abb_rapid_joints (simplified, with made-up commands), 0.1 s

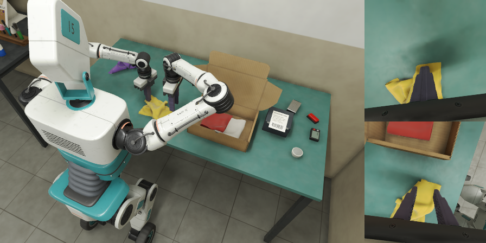R joints 132 46 -122 117 -65 79 -35, 391 -209 118, 0 0 -100, -100 -7 0, 40. L joints 98 7 -102 82 99 -81 -28, 463 -17 15, 0 0 -100, 98 -20 0, 0. Torso joints 257. Base. Camera -360 -579 1018, 58 25 -77, 40 -91 1
T_ROB_R: MoveAbsJ [132.3,46.4,-122.3,116.6,-64.7,78.9,-34.6], v10, fine, tool0;
T_ROB_R: g_MoveTo 40.3;
T_ROB_L: MoveAbsJ [97.6,7.2,-101.6,81.8,99.1,-80.7,-28.4], v10, fine, tool0;
T_ROB_L: g_MoveTo 0.0;
Set_torso [257.4];
Set_base [0.0,0.0,0.0];

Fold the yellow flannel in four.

T_ROB_L: MoveAbsJ [98.2,7.2,-100.3,81.3,99.4,-82.2,-35.9], v80, fine, tool0;
T_ROB_L: g_MoveTo 15.0;
Set_base [-0.1,0.0,0.0];
